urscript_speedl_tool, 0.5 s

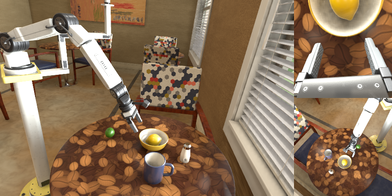R -11 461 708, 49 87 -3, -21 8 -97, 68. Camera 1308, 3 41 91, 100 -7 0

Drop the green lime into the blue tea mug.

speedl(in_tool([-0.174, 0.000, -0.091, -0.35, 0.05, 0.51]), a=5)
rq_move(0)
